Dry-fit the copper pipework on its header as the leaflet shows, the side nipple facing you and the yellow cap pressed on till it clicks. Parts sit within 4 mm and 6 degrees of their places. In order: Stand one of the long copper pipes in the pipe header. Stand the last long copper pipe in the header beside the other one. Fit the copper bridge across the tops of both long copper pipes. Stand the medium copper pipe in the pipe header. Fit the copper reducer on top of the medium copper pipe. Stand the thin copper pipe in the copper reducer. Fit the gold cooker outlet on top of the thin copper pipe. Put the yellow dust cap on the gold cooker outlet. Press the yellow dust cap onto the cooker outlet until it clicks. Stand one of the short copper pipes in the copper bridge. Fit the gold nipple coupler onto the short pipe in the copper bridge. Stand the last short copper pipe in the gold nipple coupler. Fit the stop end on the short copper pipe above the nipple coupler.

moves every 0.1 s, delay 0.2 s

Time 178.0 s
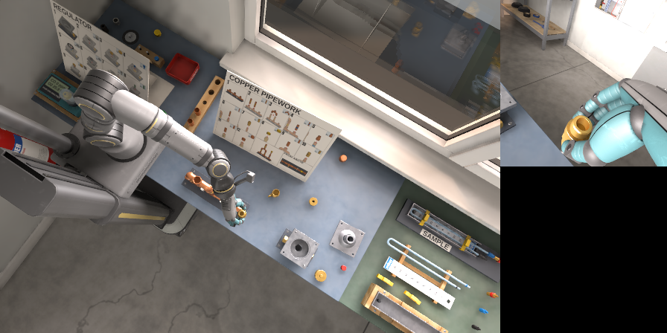C579 R498732259543590490478500402021t513522604i518557605m504556606e425649319

R485499511
R493500506
hold
R500499501
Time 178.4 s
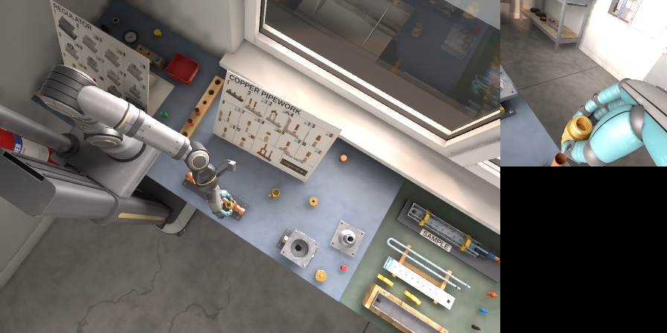C579 R489730265544590494487500401021t513522604i518557605m504556606e411644319

hold
hold
R501500501501500501500
R502500503501500502500
R504500504501500503500
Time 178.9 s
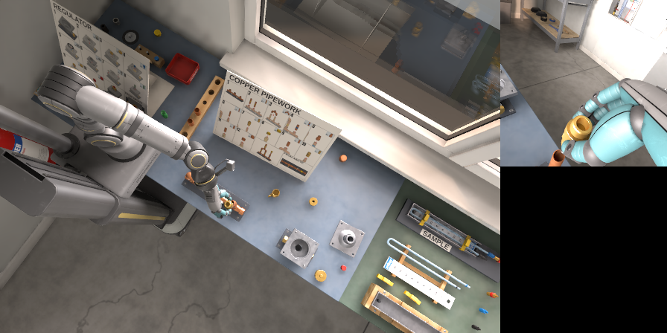C579 R489730265544590494488500401021t513522604i518557605m504556606e410644319

R505500505502500503500
R505501505502500504500
R504501505502500504500
R504502505
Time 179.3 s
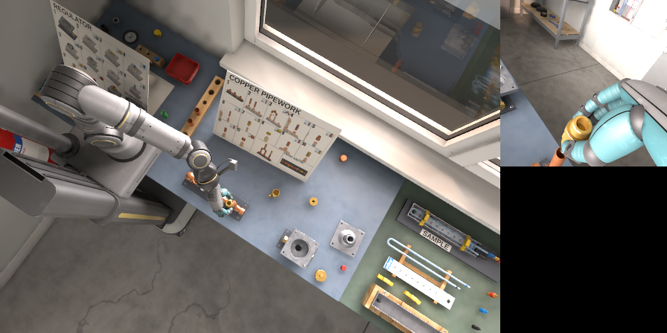C579 R490730266541591496488501401021t513522604i518557605m504556606e411644319

R503503504501500503500
R503504503
R502505502
R501506501
